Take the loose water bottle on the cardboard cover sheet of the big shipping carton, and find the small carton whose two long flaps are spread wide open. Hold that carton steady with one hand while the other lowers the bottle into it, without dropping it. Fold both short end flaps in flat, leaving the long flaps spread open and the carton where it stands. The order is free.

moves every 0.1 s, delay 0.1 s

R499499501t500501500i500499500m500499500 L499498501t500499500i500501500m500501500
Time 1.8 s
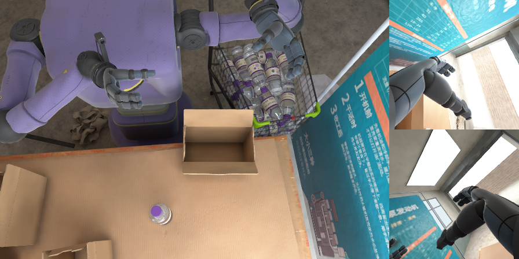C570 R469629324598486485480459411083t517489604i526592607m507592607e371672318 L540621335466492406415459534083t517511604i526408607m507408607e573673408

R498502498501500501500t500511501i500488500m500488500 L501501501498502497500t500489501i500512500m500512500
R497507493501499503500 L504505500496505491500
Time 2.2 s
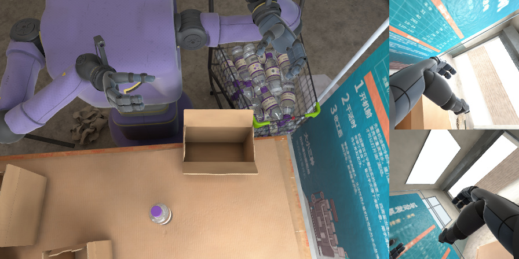C570 R468632322598490485482460410068t517499605i526582607m507582607e369673318 L542622335461491408414468540067t517501605i526418607m507418607e573678407

R495518482504499507500t500506501i500498500m500499500e481505500 L514517496490513477500t500487500i500512500m500512500
R494520480504498508500t500514501i500493500m500497500e479503501 L514518496489514475500t500494500i500511500m500511500
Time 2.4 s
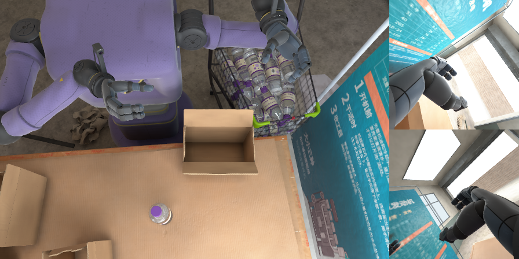C570 R468635319599493485484461409064t517500606i526579607m507579607e366675318 L544625334454491412414480547058t517495606i526422607m507422607e573690406

R494521479504498509500t500505501i500496500m500498500e479503502 L512519497488514474500t500495500i500505500m500505500
R494523477504498509500t500509500i500492500m500496500e480504502 L511520497488514474500i500502500
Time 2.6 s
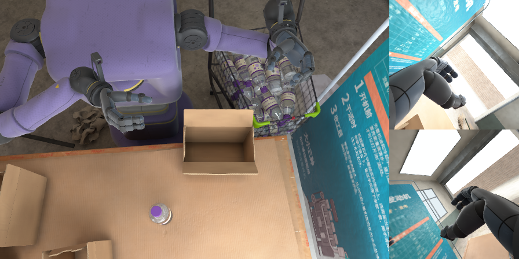C570 R467639315599500487487463408058t517505606i526578607m507578607e361675318 L547630333444494418418500557044t517489606i526430607m507430607e570702405

R494522478504498509500t500494499i500502500m500502500 L510520497489514475500t501487498i500508498m500504499
R494523478505499509500 L509520497489514475500t500497499i500504499m500503499
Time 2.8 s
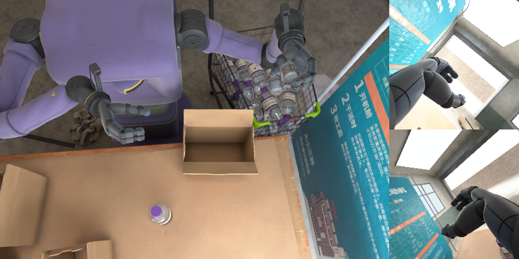C570 R466646308599509489492466406049t517510606i526575607m507575607e357676319 L550636332432500426429525566040t517487606i526432607m507432607e566712404

R494522478504499509500 L508520498489513475500t500501500i500501500m500501500
R494523477504498510500 L506522499489514475500
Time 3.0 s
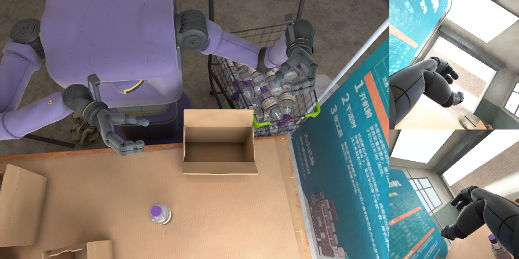C570 R465652303598516490495469405057t517505606i526577607m507577607e354677319 L552640331425506434442542569031t517482605i526435606m507435606e564718402

R494524476505498510500t500498500e487494503 L504524499489514474500
R494523477505498509500e490493503 L503524499488514474500i500499500m500499500
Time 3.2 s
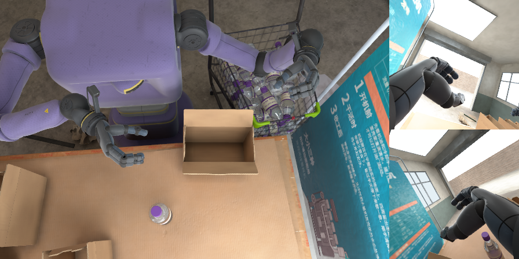C570 R464657298597524492499472404059t517503606i526578607m507578607e351677320 L553646331421515441458557571036t517485605i526434606m507434606e562721400

R494522477504499509500e491492503 L502525500488514474500
R494523477504499509500e495493502 L500525501489514474500
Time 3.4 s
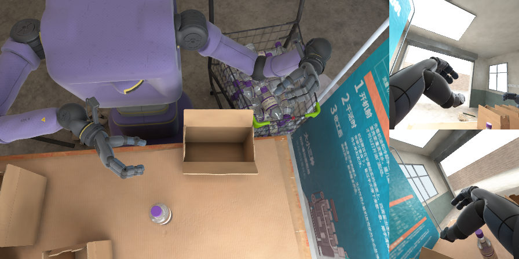C570 R463662294596529494501475403060t517503606i526578607m507578607e348675321 L554651330419523446473567569037t517486605i526434607m507434607e560722396

R494523477504498510500 L499527501489514474500
R494523476505498510500 L498528501488514474500
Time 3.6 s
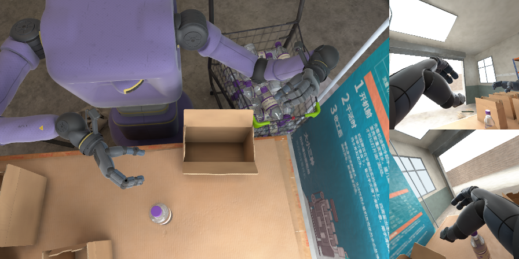C570 R461668287593537496505479402060t517502606i526578607m507578607e347673321 L554658330419537453499578563037t517486605i526433606m507433606e560722393

R494522477504498509500 L496528502488514474500
R495524477504498509500 L495529503489514474500
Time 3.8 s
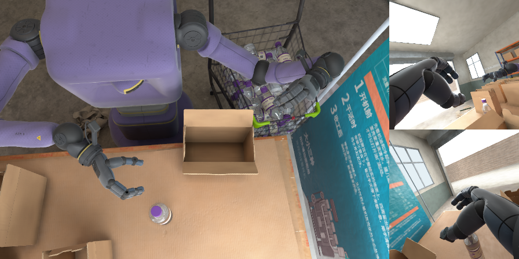C570 R460674282590544499508483402060t517502606i526578607m507578607e347671321 L554665330423547458520582554037t517486605i526433606m507433606e560721391

R495524477504499510500 L493531504489514474500
R495523477505499510500 L492532504489514474500e502496499
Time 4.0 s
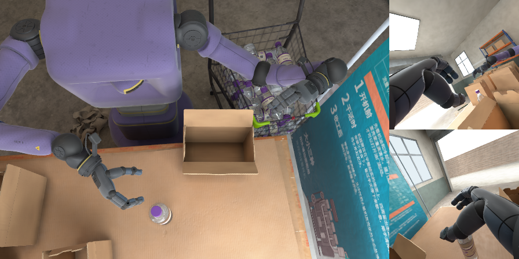C570 R460680277587550502510486401060t517502606i526578607m507578607e347670321 L553672331429558461541580544037t517486605i526433606m507433606e560720389

R494522477504499509500 L491532504489515474500e507493512
R495520479504498508500 L490533505489515475500e510490522
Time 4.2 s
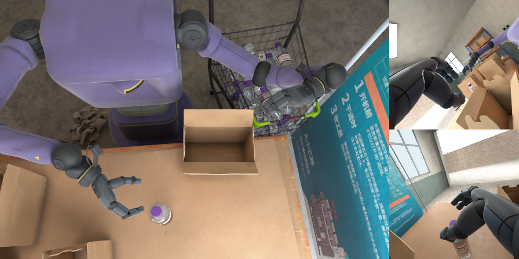C570 R458685271583556505512491401060t517502606i526578607m507578607e349667321 L552680332437568463560573532037t517486605i526433606m507433606e560720389

R496518482504498508500 L488533506489514476500e509490524
R496516484503499507500 L488532506489513477500e507491522
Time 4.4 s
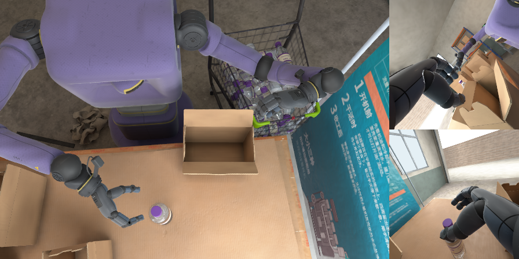C570 R458689268580560507514494401060t517502606i526578607m507578607e352665321 L550686332444574463572566522037t517486605i526433606m507433606e563718394

R496514487502500505500 L490526505491511480500e506492518
R497511490502500504500 L492519504493508486500e504494512
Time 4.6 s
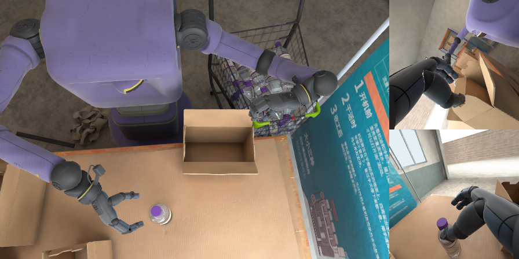C570 R457694263576564510515498401060t517502606i526578607m507578607e354665321 L548695334456581461586550507037t517486605i526433606m507433606e564716399

R498507494501499503500 L495511503496505491500
hold
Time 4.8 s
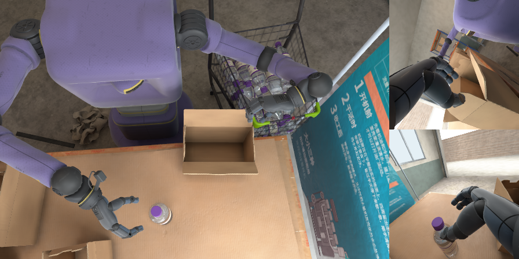C570 R456696261574566511515500401060t517502606i526578607m507578607e356666320 L547699334461583460591542500037t517486605i526433606m507433606e565715402

R499499501
R498498501500501500500
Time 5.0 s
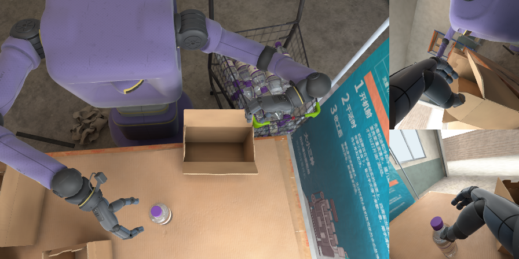C570 R457697261574567512516500401060t517502606i526578607m507578607e357667320 L547700334463584460591541499037t517486605i526433606m507433606e565715402

hold
hold
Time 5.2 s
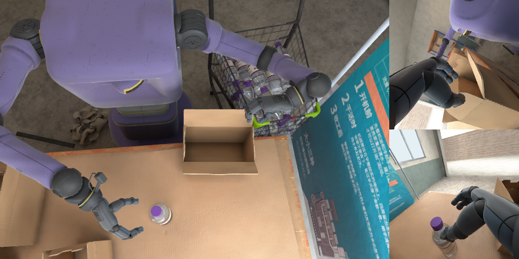C570 R456696260574567511515500401060t517502606i526578607m507578607e357667320 L547699334462584460591541499037t517486605i526433606m507433606e565715402

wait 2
R499498502
R498497503 L497497502
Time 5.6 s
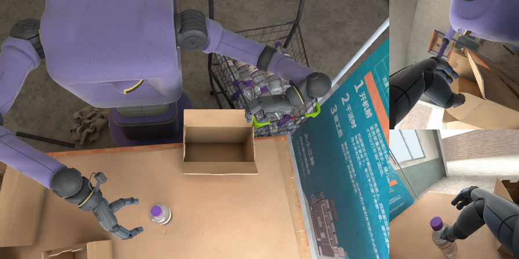C570 R456696260574567511515500401060t517502606i526578607m507578607e357667320 L547699334462584460591541499037t517486605i526433606m507433606e565715402

hold
hold
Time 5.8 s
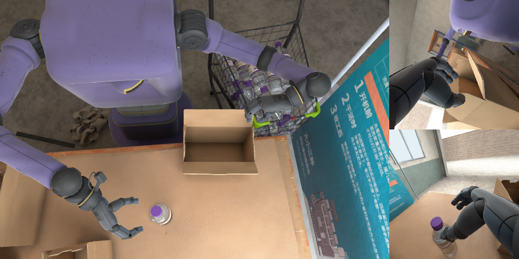C570 R456696261574567511515500401060t517502606i526578607m507578607e356667320 L546699334462584460591541499037t517486605i526433606m507433606e565715402

hold
R506504503t500505500i500495500m500495500 L504508497t500495500i500505500m500505500
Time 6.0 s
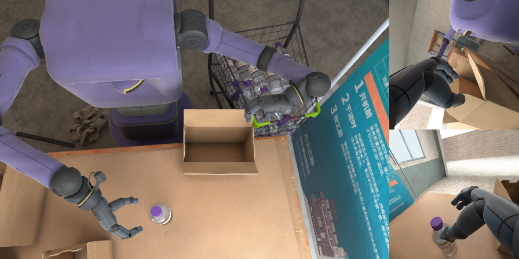C570 R456696261574567511515500401060t517502606i526578607m507578607e356667320 L546699334462584460591541499037t517486605i526433606m507433606e565715402

R512509505e513502498 L509517493e501498502
R515512506 L511522491i500505500m500505500e503494505
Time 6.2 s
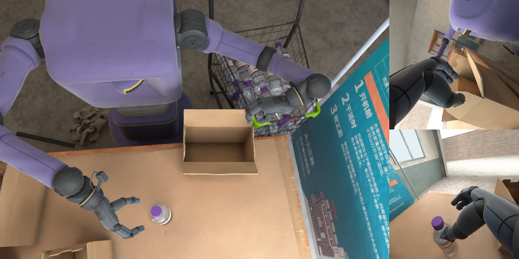C570 R458698261574567511515500401056t517504606i526576607m507576607e357667320 L547702333462583460591541499033t517484605i526435606m507435606e565715402

R515510505500499500500t500504500i500495500m500495500 L509522491t500496500i500505500m500505500e502496502
R515511505t500504500i500495500m500495500 L503522491500500499500t500497500m500501500e499503498
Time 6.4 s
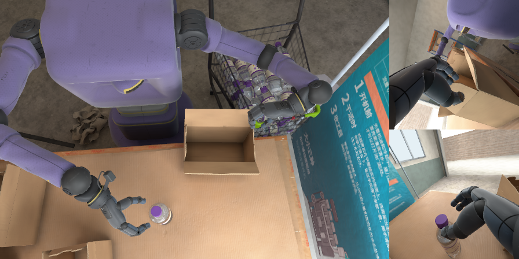C570 R462700262574567511515500401051t517507606i526573607m507573607e360667319 L550706331462583460591541499029t517482605i526437606m507437606e565714403

R515512505t500504500i500495500m500495500 L496520491t500497500i500505500m500498500e497506497
R513511505t500504500i500495500m500495500 L492516494t500496500i500505500m500497500
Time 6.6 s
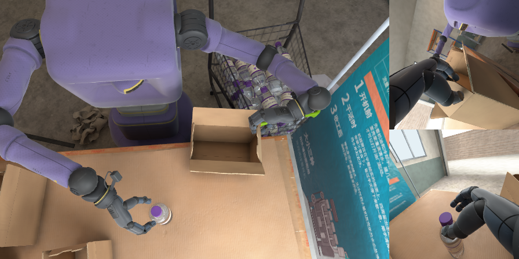C570 R465703263573567512516500401046t517509606i526570607m507570607e363668319 L550712329462583460591541499024t517480605i526440606m507440606e565715403

R511508505t500504500i500495500m500495500 L490513495t500501500
R506505504t500504500i500494500m500494500 L489513495
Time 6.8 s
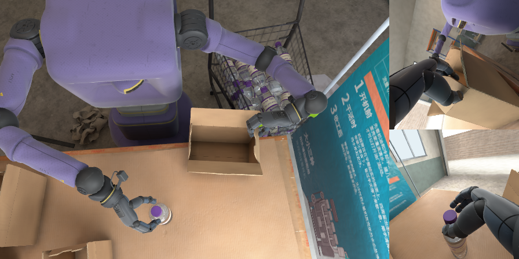C570 R467705263574567512516500401042t517511606i526568607m507568607e366670319 L549714327462583460591541499023t516479605i526440606m507440606e564716403

Rt500504500i500494500m500494500 L490512495
Rt500504500i500494500m500494500 L493510497500500500500t501499500
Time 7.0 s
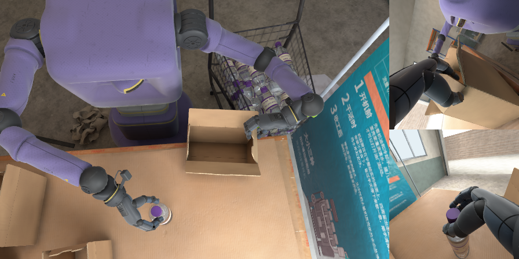C570 R469706264574567512516500401035t517513606i526564607m507564607e367670319 L547717326463583459591540499029t515484606i526440607m507440607e564717403

Rt500504500i500494500m500494500 L496507499t502497500i500505500
Rt500504500i500494500m500500499 Lt502494500i500502500m500501500
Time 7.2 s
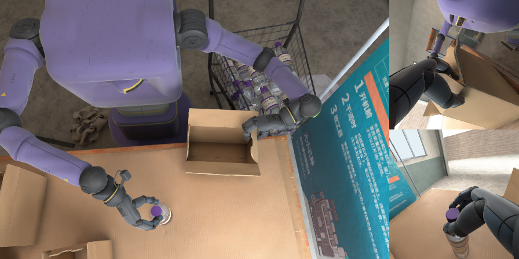C570 R469706264574567512516500401031t517515606i526561607m507561607e368671319 L546717326463583459592540499032t515487606i526439607m507439607e563718403

Rt500505500i500494500m500501500 Lt502490499i500505499m500503499
Rt500505500i500494500
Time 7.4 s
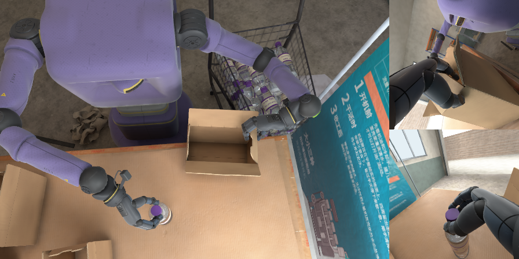C570 R469707264574567512516500401026t517517606i526559607m507559607e368671318 L546717326463583459592540499034t515488606i526439607m507439607e563718403

Rt500499500 Lt503489499
Rt500502499i500497499m500498499 Lm500502500
Rt500506499i500495498m500496499
Rt500509499i500495498
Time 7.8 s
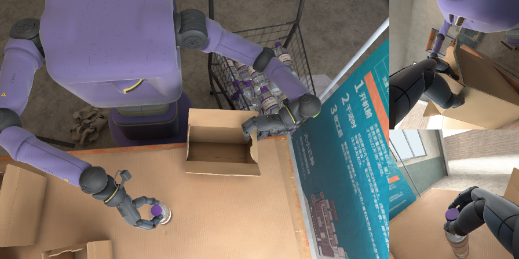C570 R469707264574567512516500401025t517518606i526559607m507559607e368671318 L546718326463583459592540499032t515487606i526440606m507440606e563718403

hold
Rm500497499
Ri500495498
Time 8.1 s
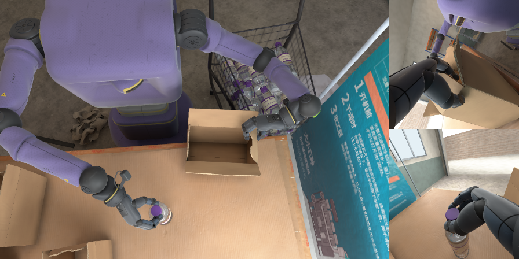C570 R469707264573567512516500401023t517519606i526558607m507558607e368671318 L546717326463583459592540499033t515487606i526439606m507439606e563718403

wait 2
Rt501512497i500491497m500495498
R499496501t502520494i500487495m500492497
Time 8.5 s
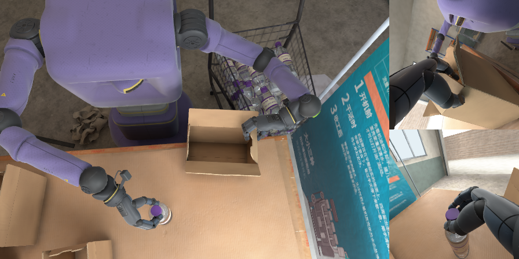C570 R469707264573567512516500401023t517519606i526558607m507558607e368671318 L546717326463583459592540499033t515487606i526439606m507439606e563718403

R500487501t502523493i500485494m500491497
R500474501t502523493i500484494m500490497
